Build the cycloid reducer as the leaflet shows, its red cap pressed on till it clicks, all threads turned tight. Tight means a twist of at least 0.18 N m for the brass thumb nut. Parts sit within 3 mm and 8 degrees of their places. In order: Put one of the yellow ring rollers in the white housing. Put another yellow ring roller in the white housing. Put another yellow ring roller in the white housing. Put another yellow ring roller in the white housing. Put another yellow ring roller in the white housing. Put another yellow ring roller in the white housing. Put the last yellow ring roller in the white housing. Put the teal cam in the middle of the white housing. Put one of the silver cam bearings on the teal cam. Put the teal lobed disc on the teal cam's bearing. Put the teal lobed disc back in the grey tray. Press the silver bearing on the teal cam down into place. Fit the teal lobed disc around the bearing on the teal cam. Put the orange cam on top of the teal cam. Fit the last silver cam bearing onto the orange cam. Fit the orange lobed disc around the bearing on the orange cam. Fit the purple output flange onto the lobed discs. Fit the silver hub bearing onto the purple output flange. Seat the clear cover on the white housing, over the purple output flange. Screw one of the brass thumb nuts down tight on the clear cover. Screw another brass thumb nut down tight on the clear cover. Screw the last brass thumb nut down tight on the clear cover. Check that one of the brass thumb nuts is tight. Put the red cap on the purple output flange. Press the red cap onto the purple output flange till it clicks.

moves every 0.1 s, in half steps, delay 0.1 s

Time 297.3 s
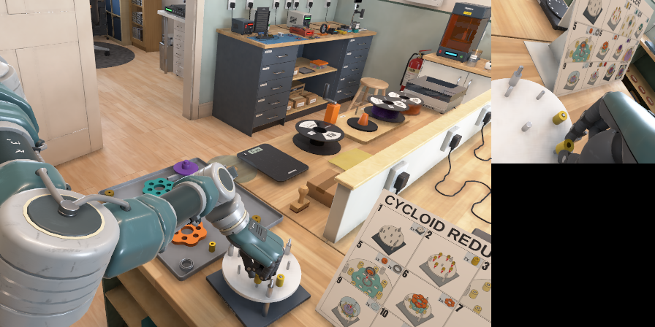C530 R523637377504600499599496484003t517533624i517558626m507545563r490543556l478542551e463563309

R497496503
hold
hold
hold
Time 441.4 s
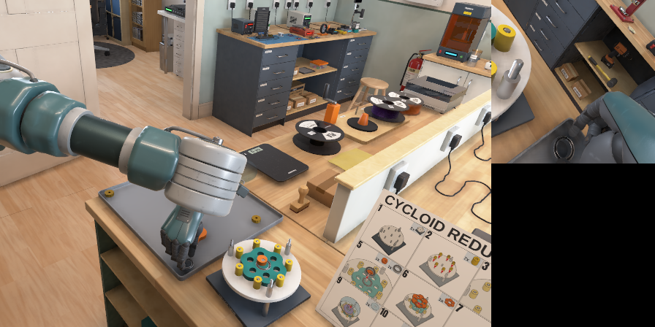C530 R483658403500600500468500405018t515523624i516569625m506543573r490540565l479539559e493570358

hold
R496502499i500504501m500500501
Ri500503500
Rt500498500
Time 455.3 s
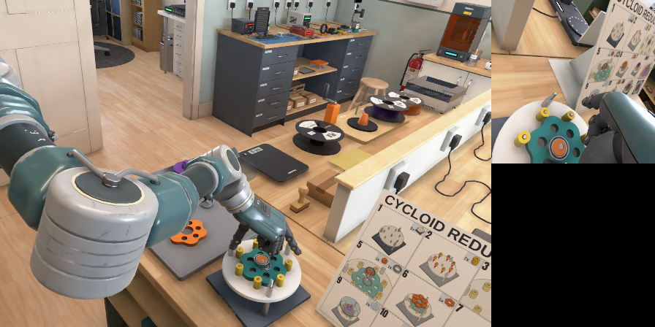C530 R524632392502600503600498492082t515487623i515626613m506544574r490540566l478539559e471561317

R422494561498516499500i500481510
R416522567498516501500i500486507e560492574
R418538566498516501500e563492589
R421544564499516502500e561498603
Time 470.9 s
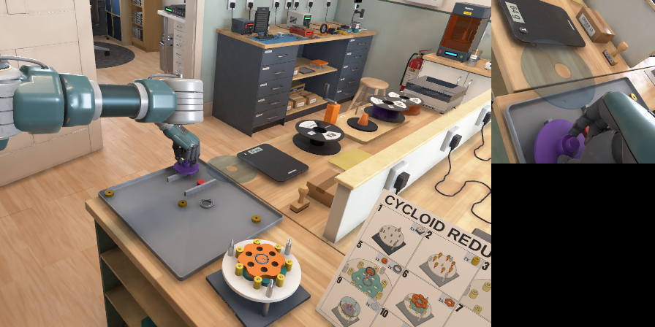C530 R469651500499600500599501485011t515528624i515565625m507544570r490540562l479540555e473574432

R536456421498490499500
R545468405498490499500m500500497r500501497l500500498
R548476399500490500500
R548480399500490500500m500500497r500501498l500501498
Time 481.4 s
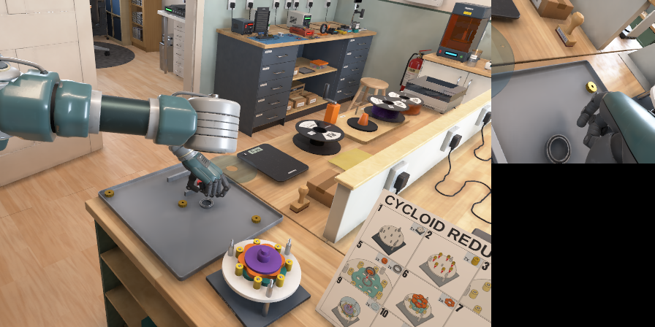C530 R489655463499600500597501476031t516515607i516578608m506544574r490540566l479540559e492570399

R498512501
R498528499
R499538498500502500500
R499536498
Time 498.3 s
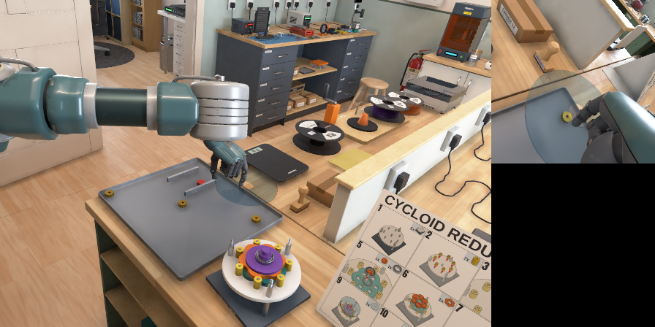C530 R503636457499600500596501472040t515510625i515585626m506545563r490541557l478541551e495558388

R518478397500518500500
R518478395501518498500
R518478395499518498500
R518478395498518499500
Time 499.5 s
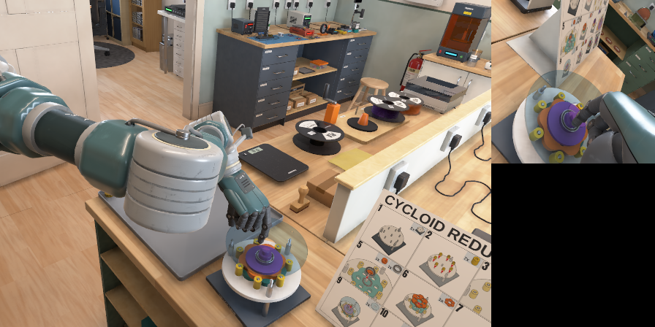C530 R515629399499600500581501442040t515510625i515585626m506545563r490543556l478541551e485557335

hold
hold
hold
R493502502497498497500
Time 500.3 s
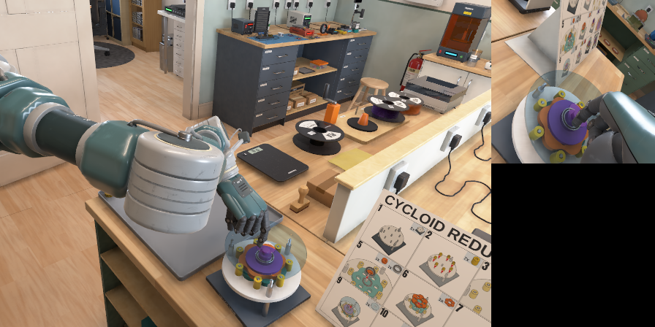C530 R514631399502600499581498442040t515510625i515585626m506545563r490543556l478541551e485558336

R498506499
R498504499
R498502501
R496502501
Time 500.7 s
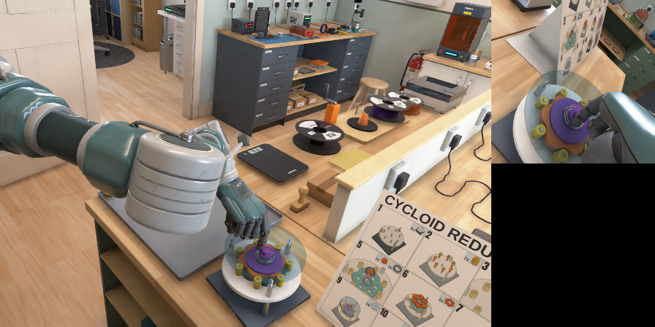C530 R515633399501600499581498442040t515510625i515585626m506545563r490543556l478541551e485558336

hold
hold
hold
Rt498490500i500499500l501500500
Rt498487499i500500501
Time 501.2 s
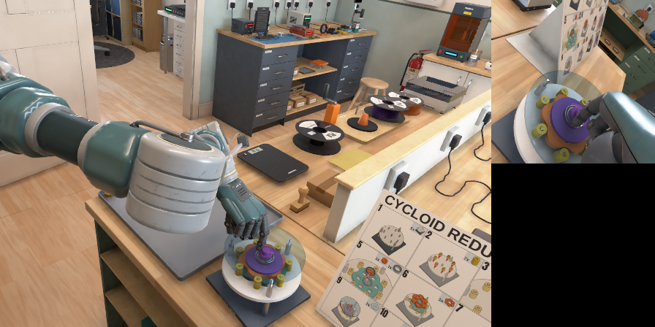C530 R514634399502600499581498442040t515510625i515585626m506545563r490543556l478541551e486558336

Rt498485499i500499500
Rt499491499i500500499
Rt500500501i500500499
Rt501505500
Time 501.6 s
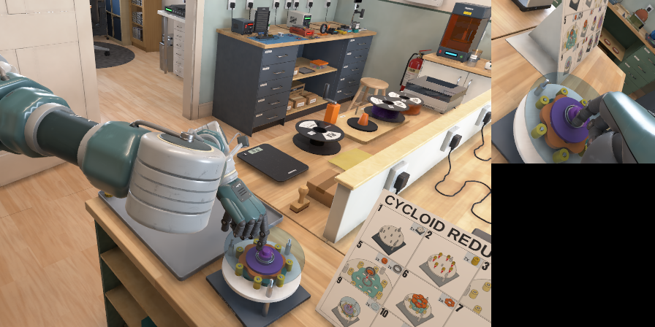C530 R514634399502600499581498442055t513495624i515585625m506545563r490543556l479542551e486558336

hold
hold
Rt500501500
hold
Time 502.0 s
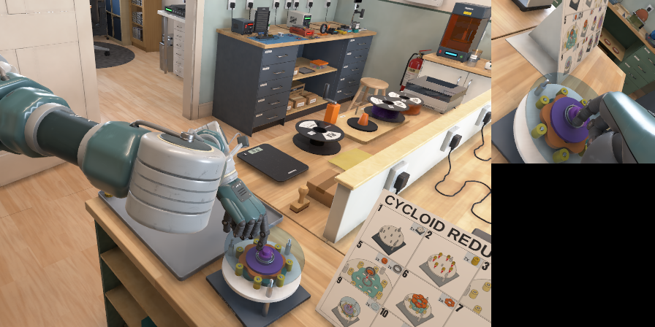C530 R514634399502600499581498442049t514501624i515586625m506545563r490543556l479542551e486558336

hold
R498478499t501503500m500499512r500497510l500498508
R503460497t501509500l500497509
R522460483502500501500t501512500
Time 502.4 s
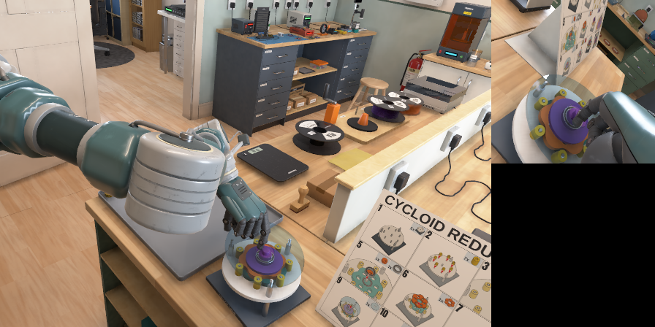C530 R515631399502600499581498442048t514503624i515587625m506543569r490541561l479540555e485558336

R541474466501500502500t501512500i500499500
R552490459t500511500
R546498463t500510500
R525502480500500500500t500509500
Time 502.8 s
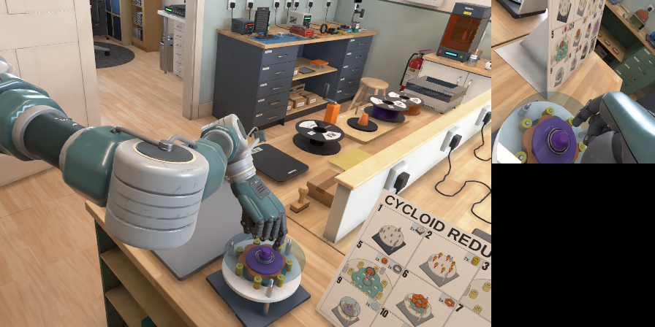C530 R523627393500600500581500442033t515517624i515586625m506544575r490540566l478539560e482558330

R506500493t500498500i500496500
R498498501t500503499i500489500m500500498r500500499l501501499
Rt500501500i500495500m500500499r500500501l501501500
Ri500493500
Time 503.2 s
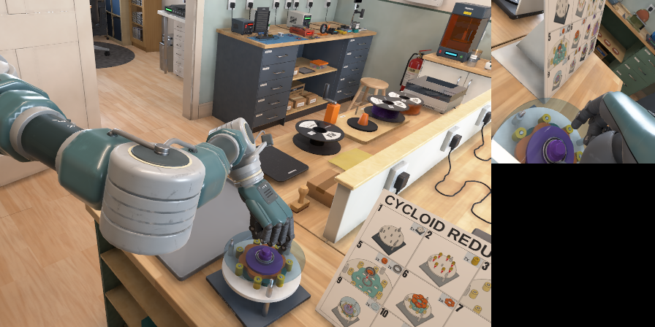C530 R526627391500600500581500442025t515521624i515579625m506544574r490540565l479539559e481558329

Rt500502500i500495500m500500501r500500501
Rt500503500
Ri500496500
R496506499i500496500
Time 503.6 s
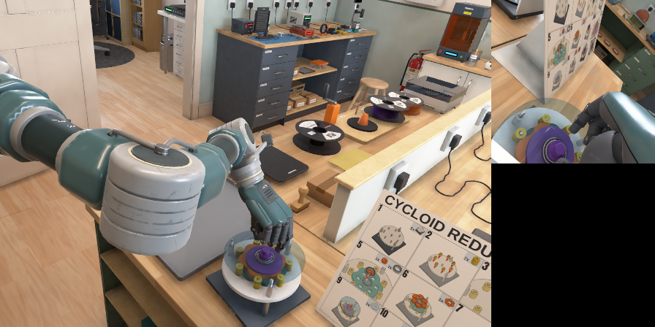C530 R526627391500600500581500442019t515524624i515573625m506544574r490540567l479539559e481558329

R497516497i500496500
R499522498t500502500r500500499
R498524499t501510498i501491498m500500498r500500497l500500498
R498516499t500502500i500498500m500499500r500500499l500499500
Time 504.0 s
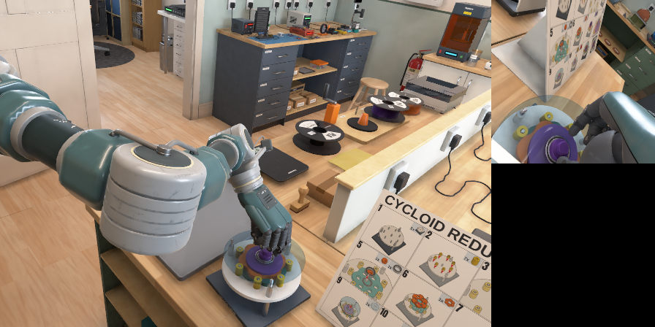C530 R526631391500600500581500442015t515526624i515569625m506544574r490540566l479539559e481559329

R496506499t500507498i500492498m500500498r500500499l500500499
R496500499t499494501i499503501m500500501r500500501l500500501
Rr500500501
Rt499496501
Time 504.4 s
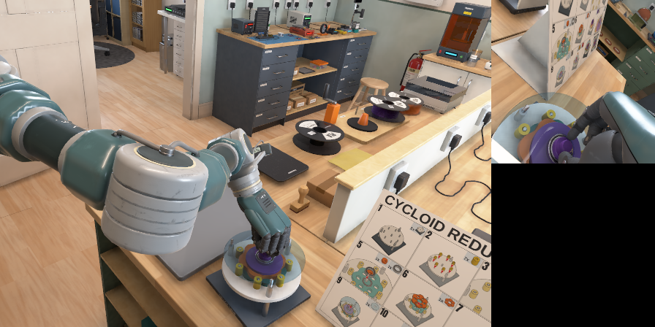C530 R526632391500600500581500442010t515529623i515565625m506543573r490540565l479539559e481559329

Rt500504500i500497500
Rt500505500i500496500
Rt500505500i500496500
Rt500504500i500496500
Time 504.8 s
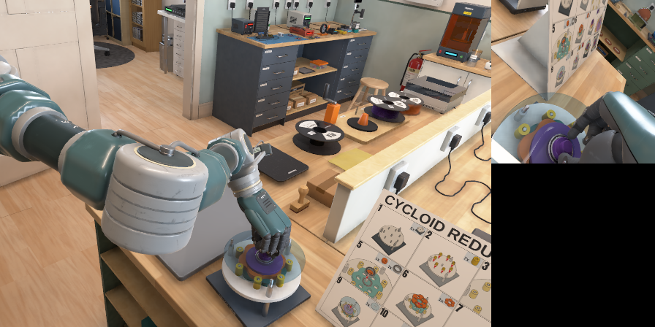C530 R526632391500600500581500442008t515531624i515565625m506543574r490540566l479539559e481559329

Ri500496500
Rt500499500i500496500
Rt500498500i500495500
Rt500501500i500499500
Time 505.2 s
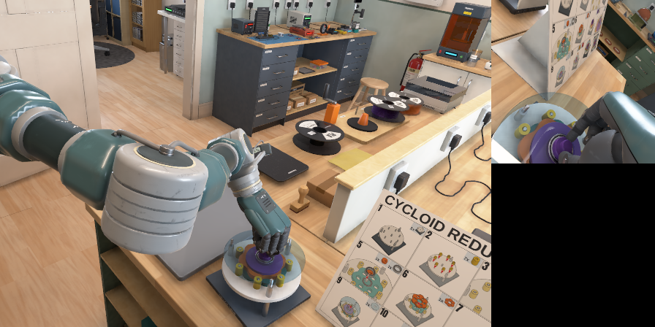C530 R526632391500600500581500442006t515531624i515560626m506544574r490540566l479539559e481559329

Rt501506499i501496499m500500499r500500499
Rt501510498i501493497m500500497r500500497l500500497
Rl501500497
R496498501i501492497m500500497r500500497
R495498503m500500497r500500497l501501498
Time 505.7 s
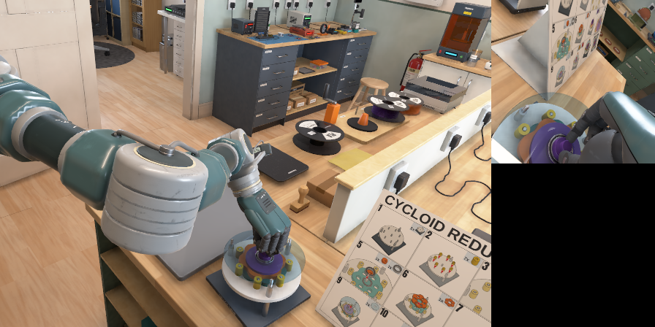C530 R526632391500600500581500442003t515533624i516559625m506544571r490540563l479539557e481559329

R493498504m500500497l500500498
Rm500500497r500500497l500500498
Rm500500497r500500497l500500498
hold
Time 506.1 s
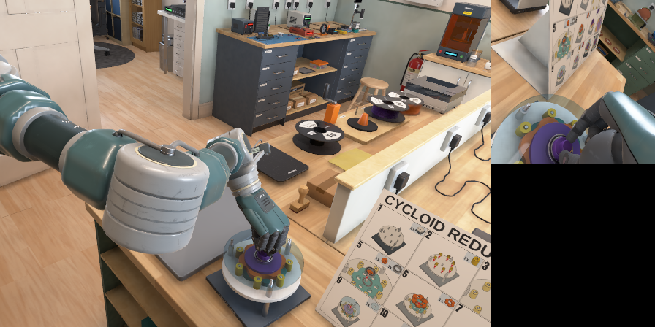C530 R525632391500600500581500442003t515533624i516559625m507544568r490540560l479540554e482559330

R498498499m500500497r500501498l500501498
hold
Rt500509498m500500497r500501498l500501498
R498498499
hold
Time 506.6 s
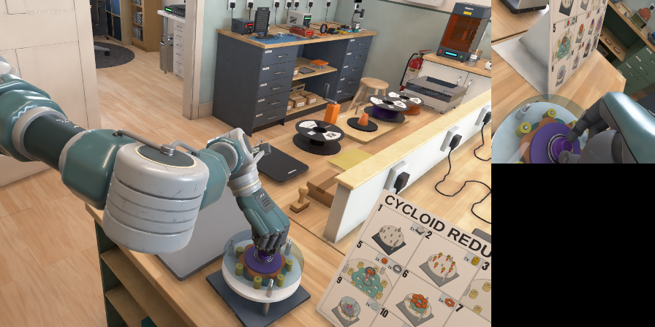C530 R525632391500600500581500442003t515533624i516559625m507544564r490541557l478541552e482559330

Rt501508498m500501499r499501500
Rt501504499i501496499r500501500
Rt501500500i500501500m500500501r500500501
Rt500499500m500499501r500499500
Rt500498500i500502500
Rt500498500i500502500
Rt500497500i499503500
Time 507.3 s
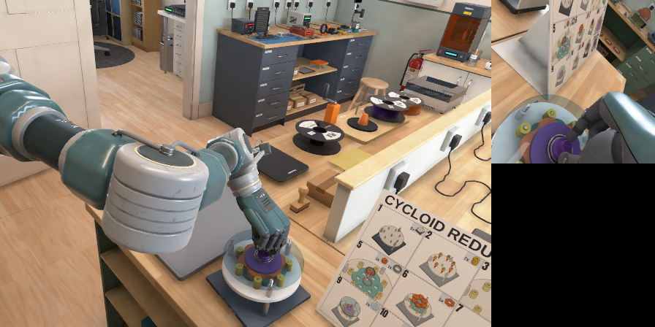C530 R525632391500600500581500442006t515531625i516561625m507544564r490541557l478541551e481559329

Rt500494500i499506500m500501503r500500503l500499503
Rm500500504r500499504
Ri500504500m500498505r500500507l501498506
Rm499499506
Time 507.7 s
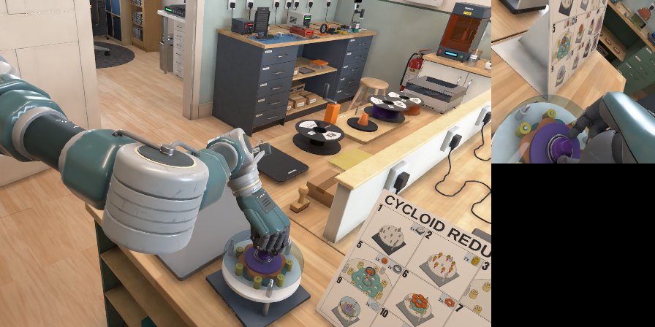C530 R525632391500600500581500442014t514526625i515566625m507544566r490540559l478540553e481559329

Rm499500505l500500503
Rr500500502l500500502
Rm500500502r500500502l500500502
Rm500500502
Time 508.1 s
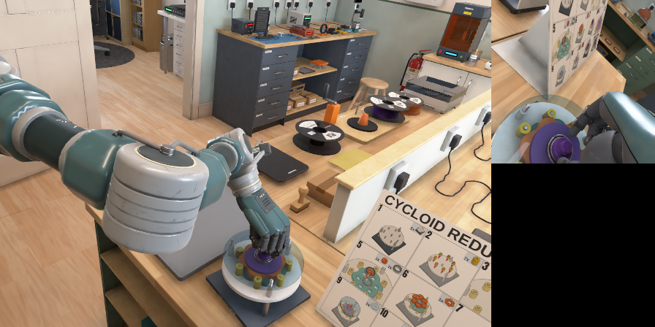C530 R525632391500600500581500442016t514525625i515568625m506543572r490540564l478539558e481559329

hold
R498496499
R498490499
R498482501
R496478501
R496476501
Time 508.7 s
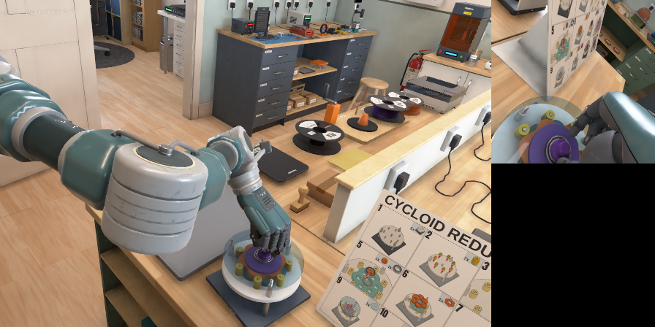C530 R526631391500600500581500442016t514525625i515568625m506543574r490540566l479539559e481559329

R496480499
hold
hold
hold
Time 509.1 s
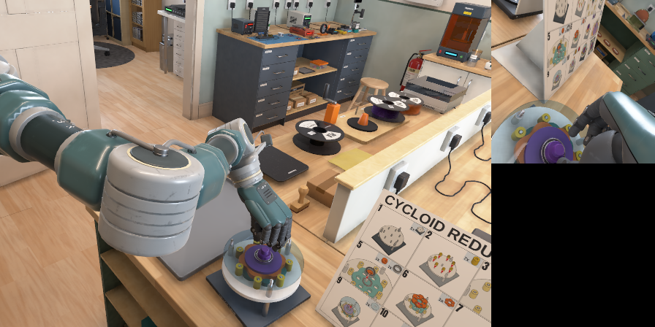C530 R525627391500600500581500442016t514525625i515568625m506543574r490540566l479539559e481559328

Ri500500501
Rt500496501i500507502m500500506
Rt500484502i502517502m499507525
Rt501472500i505528500m498531545
Rt501469497i504528497m500554543
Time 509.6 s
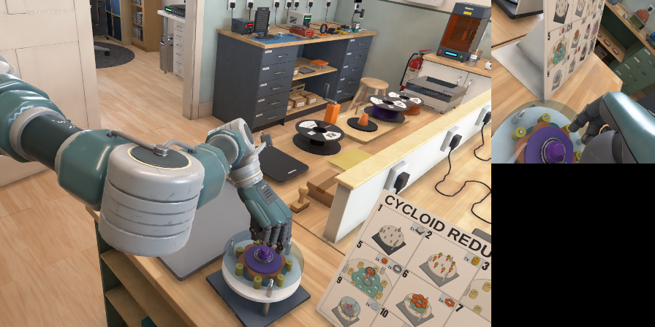C530 R525627391500600500581500442032t514515626i516581628m505545591r490540566l479539559e481559328

Rt501478497i506519497m501550525
Ri505509498m502536506
Rt500496499m501516500
Ri501501500
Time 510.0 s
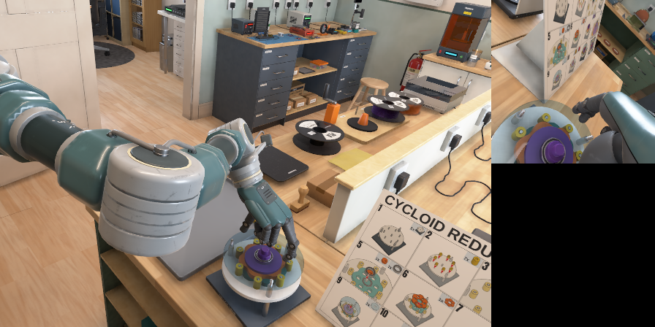C530 R525627391500600500581500442096t515489623i523605624m506602626r490540566l479539559e481559328

hold
Rt500502501i500499501
R491486508t500510501i500493501m500494500
R484468518500498500500t500516501i500489501m500488500
R467470540500494500500t500513501i500490500m500488500
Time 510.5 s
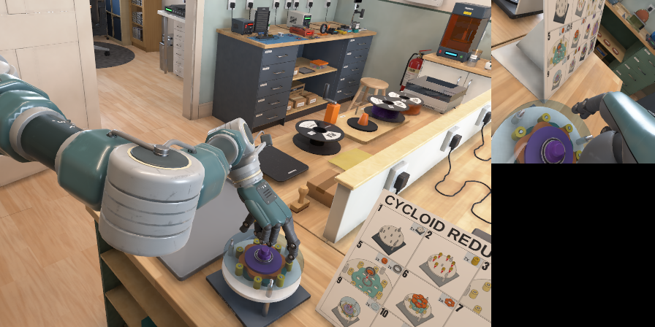C530 R525627391500600500581500442096t515490624i524602626m506605625r490540566l479539559e481558328

R449494566500492500500m500489500e525488543
R434518583500490500500i500493499m500488500e536486563
R431528588500490500500t500501498i500490500m500488500e539490580
R431534586500490500500t500506499i500489500m500488500
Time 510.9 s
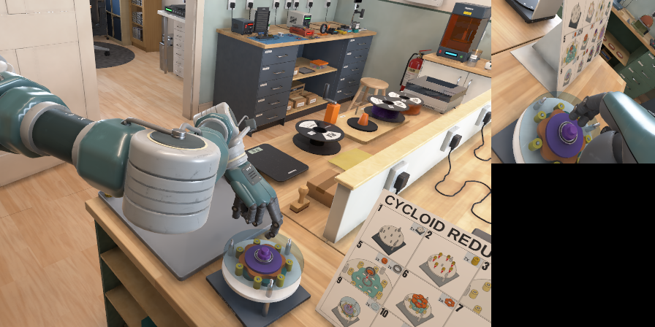C530 R516625403500600500584500446071t515504625i524591626m506589626r490540566l479539559e486556337

R431534586500490500500t500509500i500489500m500488500
R429534586502488501500t500510500i500489500m500495500
R429534586502488501500t500510500i500495500m500495500
R429536586500490500500t500499500i500499500m500498500
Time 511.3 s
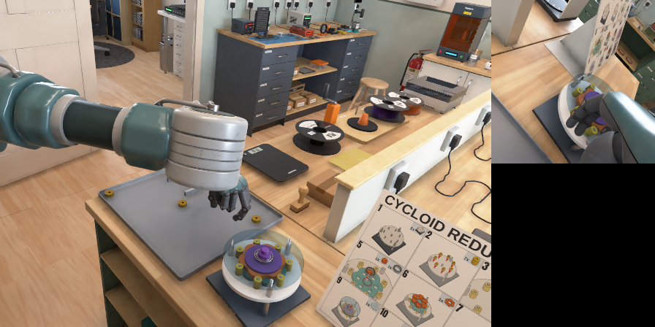C530 R502632421500600500588500453048t515512625i524576626m506575626r490540566l479539559e493557356

R431536586500490500500t500503499i500497499m500495499r500500499l500500499
R431534588500490500500t500502500i500498500m500499500r500500501l501500500e503518609
R431534586502490501500t500505500
R432536584502488501500t500502500m500501500r500500501l500500501
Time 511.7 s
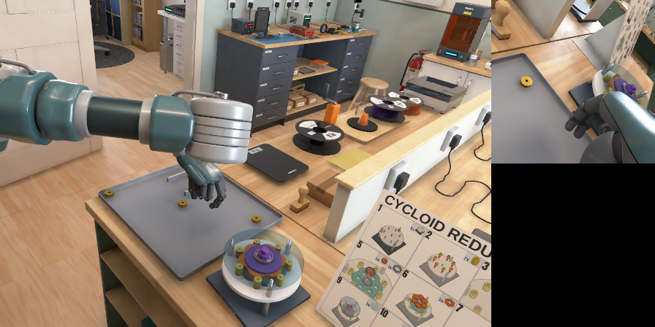C530 R488640439500600500591500459040t515517624i524572625m506571625r490540566l479539559e495561380

R432538582500488500500t500506499i500497499m500498499r500500498l500500499
R445542567500492500500t500502500i500499500m500501500r500500499l500500501
R461546547500494500500m500501500l500500501
R481536524i500502500r500500501l500500501
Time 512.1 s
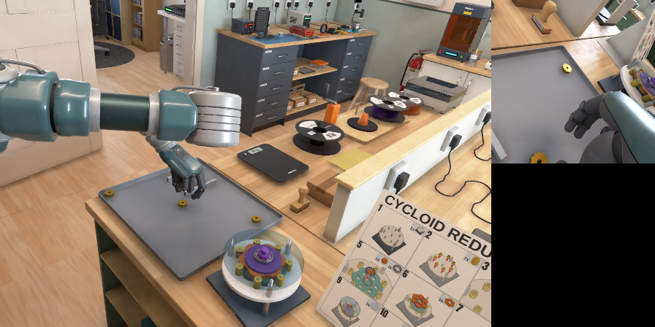C530 R475648456500600500594500466034t515522624i524571625m506571625r490540565l479539559e492568401

R491518508i500501500
hold
hold
R496502499
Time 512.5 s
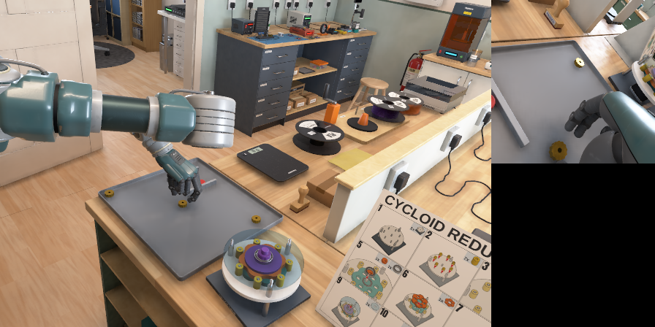C530 R472653459500600500595501467037t515521624i524573625m506573625r490540566l479539560e490571405

R497516497
R497530497
R499532498
R498526499
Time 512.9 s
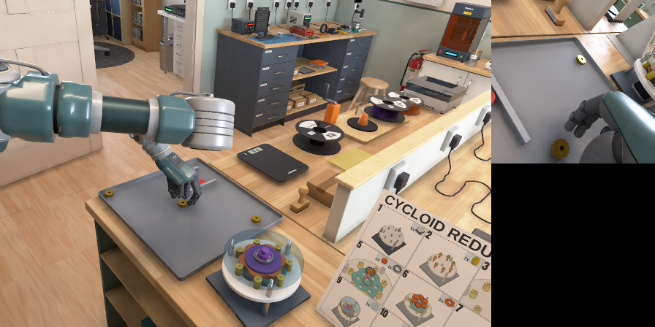C530 R472656458499600500595501467037t515521624i524573625m506573625r490540566l479539560e489573405

R498516499
hold
hold
hold
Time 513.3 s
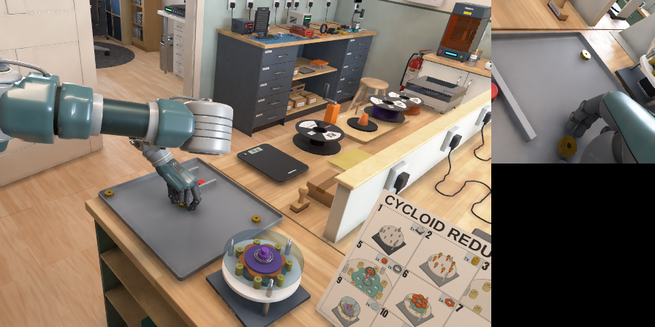C530 R472660458499600500595501467037t515521625i524573625m506573625r490540566l479539560e489575405

Rt500506500i500495500m500495500
hold
Ri500495500
Rt500505500i500495500m500495500
Rt500504500i500495500
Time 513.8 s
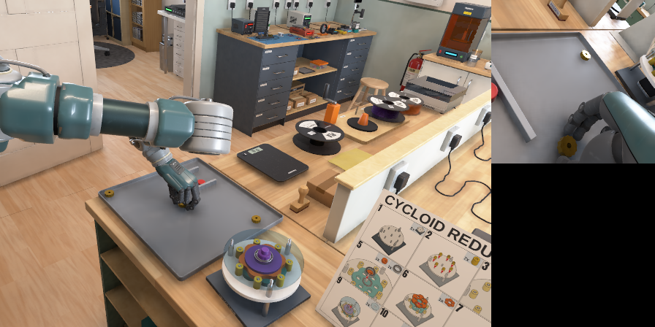C530 R472660458499600500595501467026t515526625i524567625m506568625r490540566l479539560e489575405

Rt500505500i500495500m500495500
Rt500499500i500499500m500495500
Rm500495500
Rt500507498i499496499m500499499l500500499
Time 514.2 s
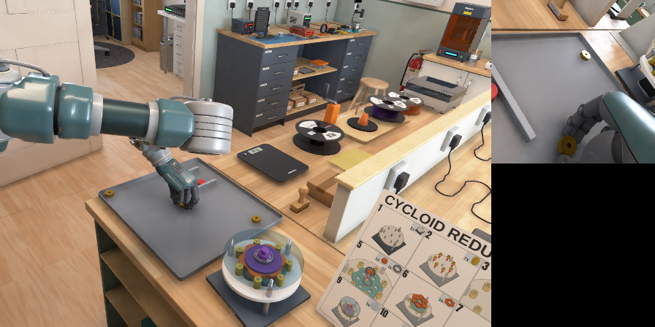C530 R472660458499600500595501467021t515527625i524564626m506563626r490540566l479539560e489575405

Rt501516496i499493498m500497498r500500497l501500497
Rt501514496m500499498
Rt502514496i499493498m500496498r500500497l501501497
R499486496t502515496i499491498m500494498r500500497l501500497
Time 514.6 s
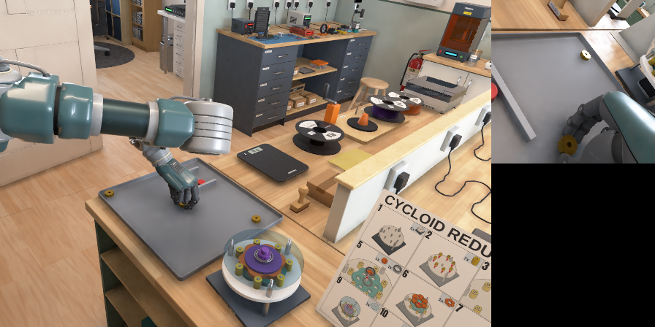C530 R472660458499600500595501467019t515530624i524564626m506563625r490540564l479539557e489575405

R503462488500498500500i498490497r500500497
R518444468502496501500r500500497l500500498
R532442441500490500500t502515496r500500497l500500498
R546446420500488500500l500500498
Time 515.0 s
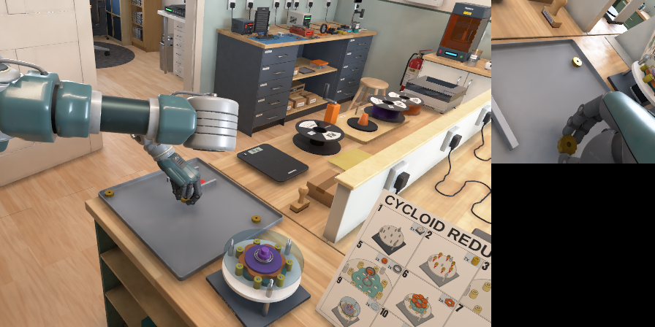C530 R475652454499600501595501469018t515530624i524564626m506562625r491540560l479539554e491571401

R553452411500486500500t503517495i499490497r500501497l500501498
R556458408500486500500t503519494i499489496m499493497
R556460408498484499500t503521493i498488496m499492496l500501499
R556460408498484499500t503522493i498487496r499501499l500501499
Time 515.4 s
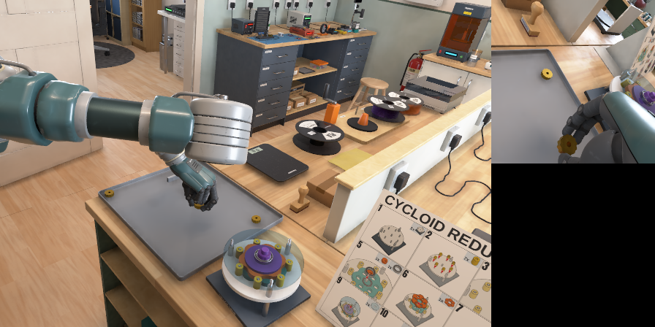C530 R487643436499600501598501479018t515530624i524564626m506562625r491541557l479540552e495561376

R556458408500486500500e468476351
R556460408500486500500r499501499l500501499e454484351
R558460409501486498500
R556462408499484498500
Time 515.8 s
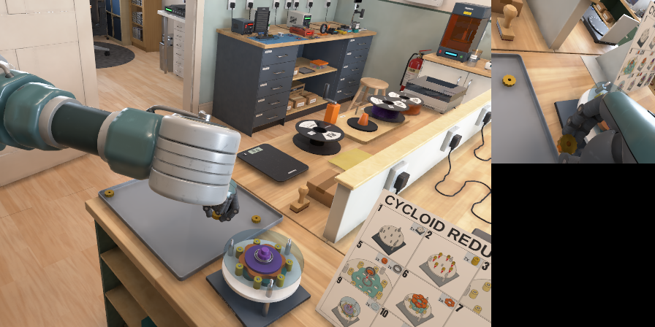C530 R499634416499600501600501490017t515531624i525564626m506561624r490542556l478541551e490556346

R556458408500484500500t503521493m500493498r500502500
R558458409500484500500
R559460407500486500500
R558460409499486498500e412536422
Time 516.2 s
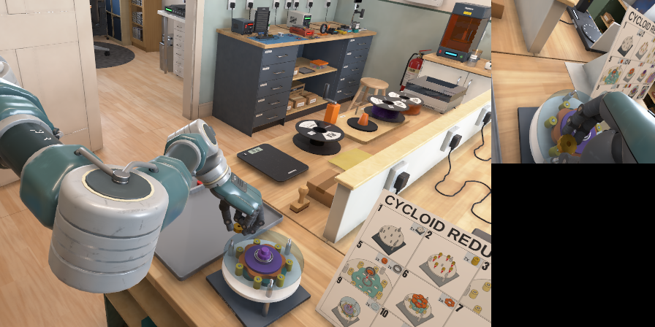C530 R512626397499600501600501501017t515531624i525564626m506562625r490543556l478542551e473561319

R558460409499484498500e418538439
R554478414500484500500
R548510420500486500500
R536540440499490498500
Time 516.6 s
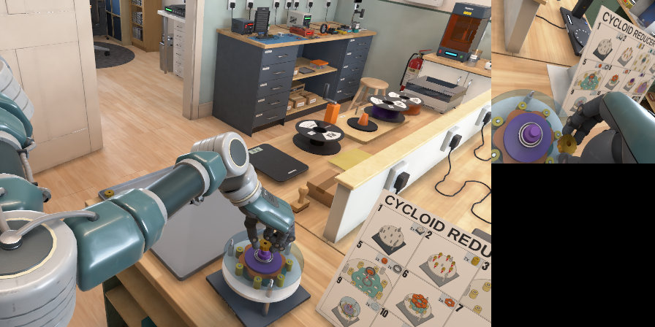C530 R524620379499600501599501512017t515531624i525564626m506562625r490543556l478542551e457567305

R518556468
R503550490e498506499
R498526501500500500500t503514496i497489496m500496498r500500499e500508500
Re500504500
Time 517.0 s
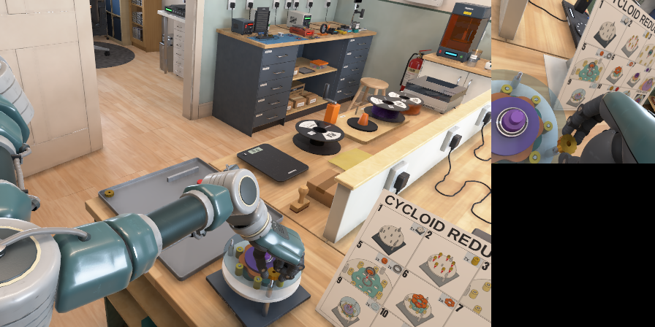C530 R528630372500600500599500515017t515531624i525564626m506562625r490543556l478542551e453568303

hold
hold
R499498498502500499500
R497500495505500497500
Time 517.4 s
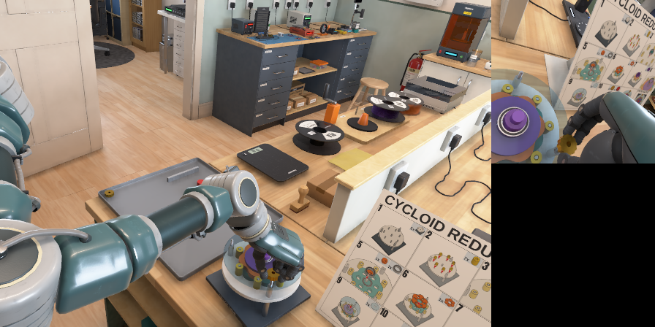C530 R528630373500600501599500515018t516530624i523564625m506562625r490543556l478542551e453569303

R495502494505500497500
R496506499
R498508501
R498510501t501515496i499489497
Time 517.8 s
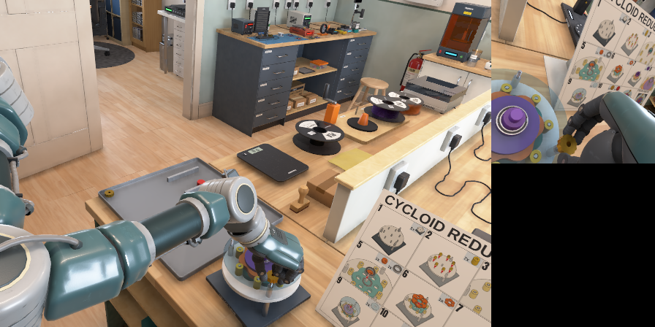C530 R528631372501600503599498515018t516530624i523564625m506562625r490543556l478542551e451569302

R498506501
hold
hold
R498502501
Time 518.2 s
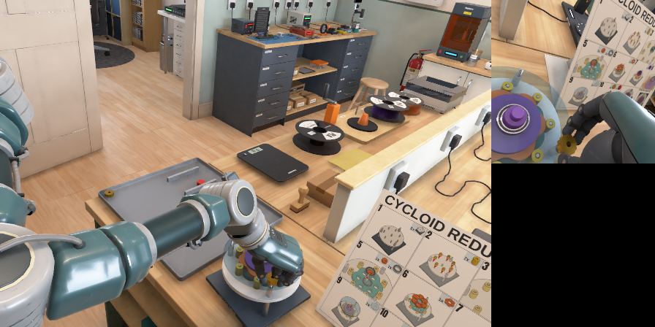C530 R528633372501600503599498515018t515530625i524564626m506562625r490543556l478542551e451569302

R498506501
hold
hold
hold
